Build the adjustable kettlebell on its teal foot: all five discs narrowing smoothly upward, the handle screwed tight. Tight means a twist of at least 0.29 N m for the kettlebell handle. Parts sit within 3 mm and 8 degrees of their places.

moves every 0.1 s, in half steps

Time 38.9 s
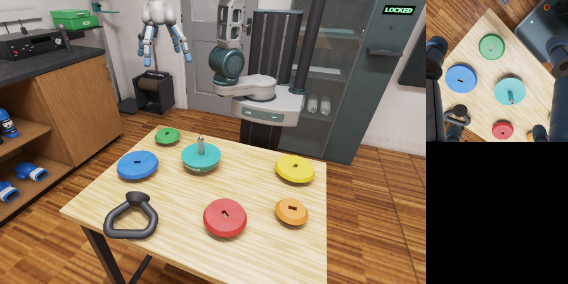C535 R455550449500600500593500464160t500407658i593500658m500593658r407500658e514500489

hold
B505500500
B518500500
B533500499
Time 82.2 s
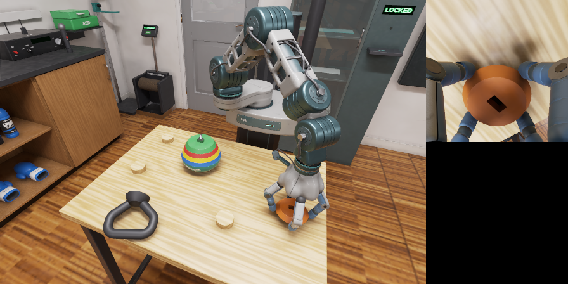C535 R555632356500600500598500478083t500449657i550500657m500552657r448500657e532523408

hold
R495478507
R483460514500502500500
R463450530500504500500
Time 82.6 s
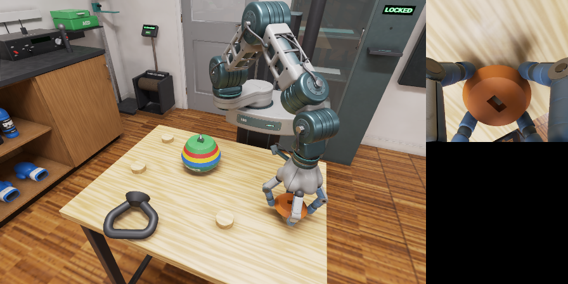C535 R553627358500600500597500477083t500449657i550500657m500552657r448500657e530521411

R446448544500504500500e456464557
R435446555500504500500e449466568
R430446560500506500500e447462574
R428450562502506500500
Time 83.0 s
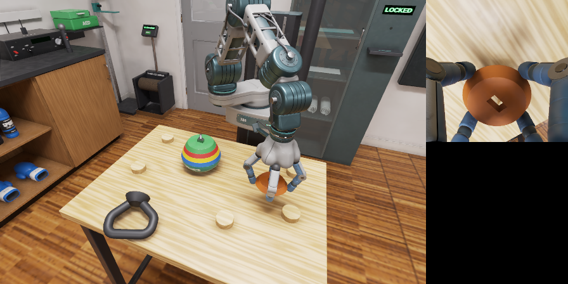C535 R539616369500600499596500473083t500449657i550500657m500552657r448500657e520513425

R426454562502504500500
R424454562502504500500
R426454562502506500500
R426454562502506500500
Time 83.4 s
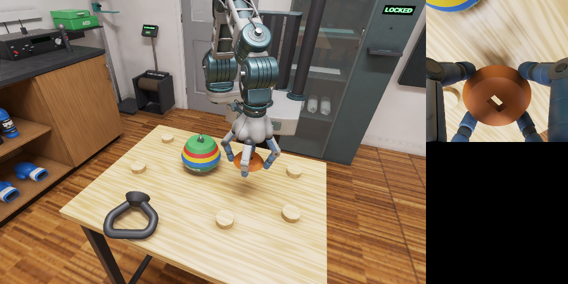C535 R523607383500600500595500470083t500449657i550500657m500552657r448500657e510506441

R426454562500504500500
R424456562500506500500
R424462564
R422474565502506502500
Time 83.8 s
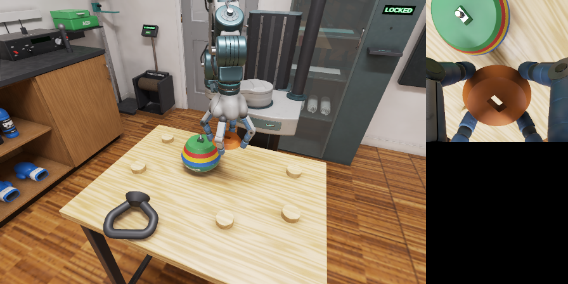C535 R507599396500600499594499467083t500449657i550500657m500552657r448500657e503501459

R420486565502506502500
R424500562502506500500
R432512558t500526493m499459485
R445520546500504502500m499459485
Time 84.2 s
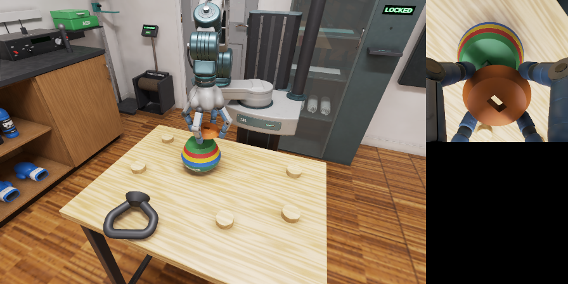C535 R491600409501600500593499464083t500449657i550500657m500552657r448500657e500500471

R461520532m499459485
R480512518m499459485
Rm499459485
Rm498459485
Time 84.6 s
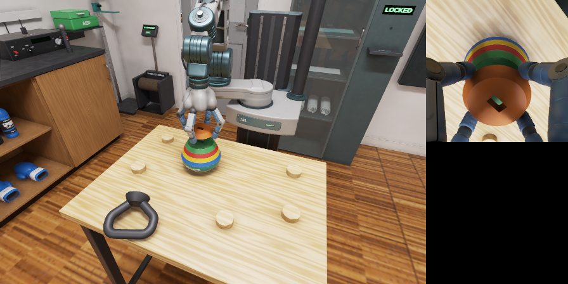C535 R487603413500600500593500463083t500449657i550500657m500552657r448500657e500500474

Ri460501486m498459485r542501485
Ri460501486m498459485r542501485
Ri460501486m498459485r542501485
R500498500i460501486m498459485r542501485
R500500500i460501486m498459485r542501485
Ri460501486m498459485r542501485
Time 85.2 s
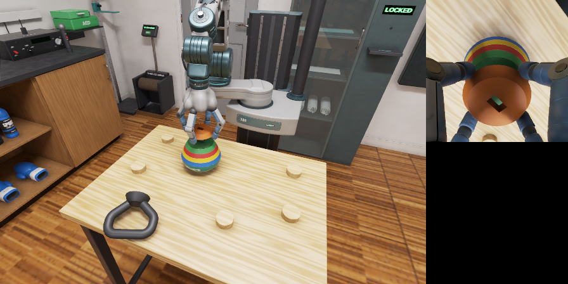C535 R487603413500600500593500463083t500449657i550500657m500552657r448500657e500500473

Ri460501486m498459485r542501485
Ri460501486m498459485r542501485
Ri460501486m498459485r542501485
R500502500i460501486m498459485r542501485
R500512498i460501486m498459485r542501485
R500520498i460501486m498459485r542501485
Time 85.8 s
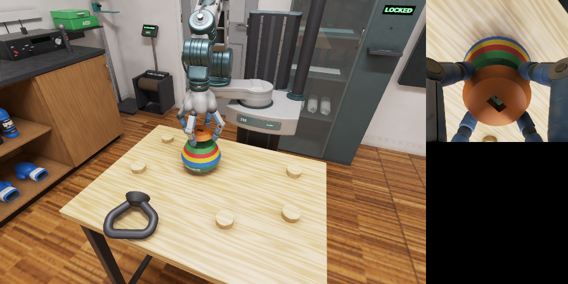C535 R487605412500600500593500463083t500449657i550500657m500552657r448500657e499500472

R500522500i460501486m498459485r542501485
R500520502i460501486m498459485r542501485
R500516500i460501486m498459485r542501485
R500508500i460501486m498459485r542501485
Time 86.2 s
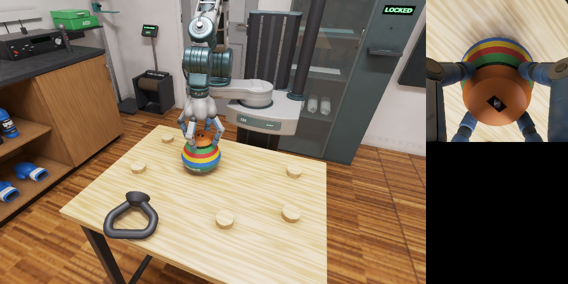C535 R487610412500600500593500463083t500449657i550500657m500552657r448500657e499501469

R500502500i460501486m498459485r542501485
Ri460501486m498459485r542501485
Ri460501486m498459485r542501485
Ri460501486m498459485r542501485
R500500500t500513497i479501495m499478495r522501495
Rt500499500i499500500m500499500r499500500
Rt500498500i502500500m500502500r498500500
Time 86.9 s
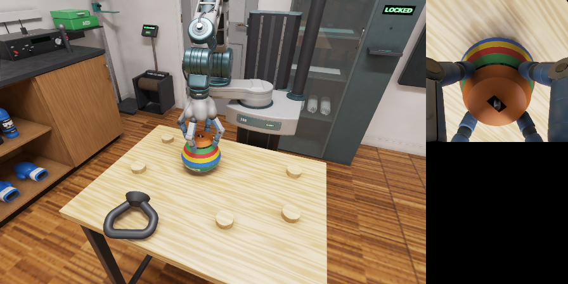C535 R487610412500600500593500463085t500448657i551500657m500552657r447500657e499501468

Rt500496500i504500500m500504500r496500500
Rm500503500r497500500
Ri503500500r498500500
hold
Rt500499501
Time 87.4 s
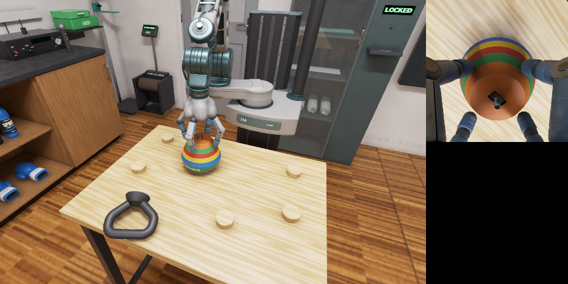C535 R487610412499600500593500463093t500445657i556500657m500556657r444500657e499501469

R502486500500502500500
R500464500500508500500
R497448494500518500500t500512500i488500500m500488500r512500500
R490444483500528498500
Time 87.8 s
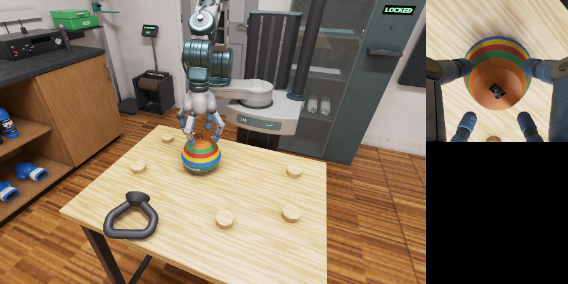C535 R487604412499600499590500457090t500445658i555500657m500555658r445500657e500500472

R481454468502534498500t500512500i488500500m500488500r512500500
R473472453502538500500t500512500i488500500m500488500r512500500
R470488443500538500500t500511500i488500500m500488500r512500500
R468498441500538500500t500507498i489500497m500489497r511500497
